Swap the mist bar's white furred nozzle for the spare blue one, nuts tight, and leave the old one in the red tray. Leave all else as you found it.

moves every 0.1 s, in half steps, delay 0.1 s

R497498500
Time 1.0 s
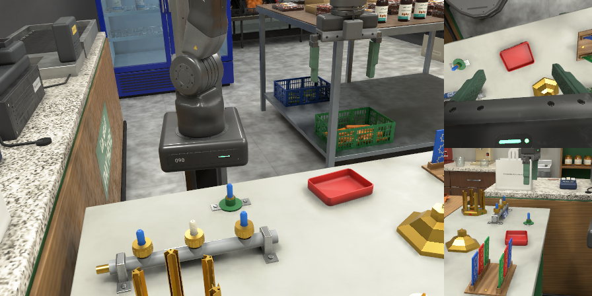C526 R560564450500600500600500506110e500470511

R488502492500510500500
R474508481500524500500
R453514462500542500500
R435518447500560500460
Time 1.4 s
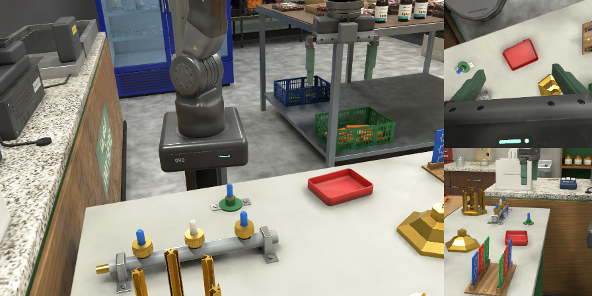C526 R557565447500600500600500494110e500470511

R421522435500574500460
R414526431500582500460
R411526429500586500476
R411526426497588500500
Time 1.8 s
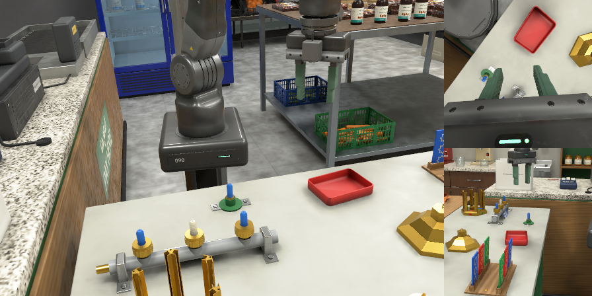C526 R540570433500600501582500442046e498471505

R411526426499588502500
R412526427499586502500
R412528427500586500500
R412528427499588502500
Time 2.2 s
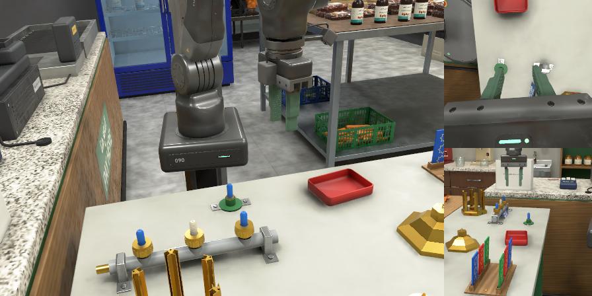C526 R522576417500600501530501405046e497473496

R411526426499588502500
R411526429499586502500
R411526429497586500500
R412526427499588502500
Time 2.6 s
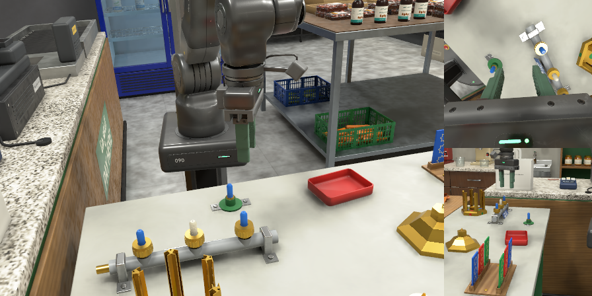C526 R503582402500600501467501406046e494477483

R417524431500584500500
R421524435500578500500
R434518448499564502500
R453514462499548502500
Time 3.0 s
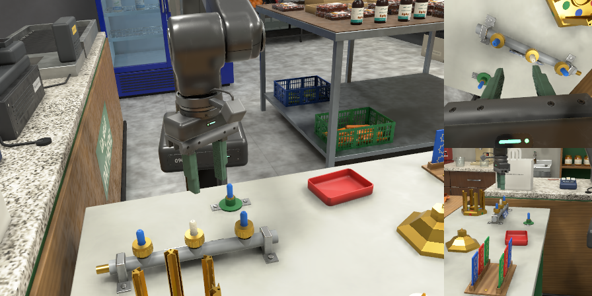C526 R486588387501600501419501441046e489484469

R473506479499528502500
R490502494499512502500
hold
hold
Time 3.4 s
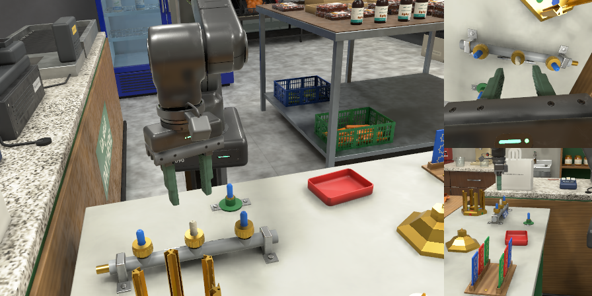C526 R481589383500600501410500456046e487487464

hold
hold
hold
R500496503
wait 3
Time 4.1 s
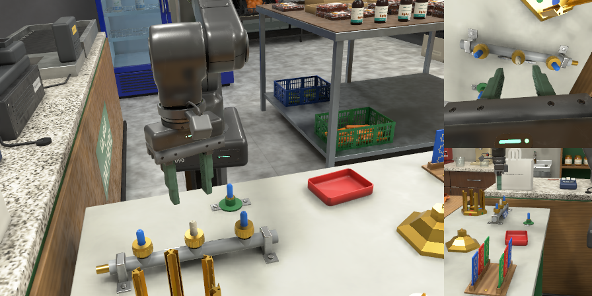C526 R481589383500600500410500456046e487487465

R498520506
R496544507500502500500
R495566509
R495576509498502499500
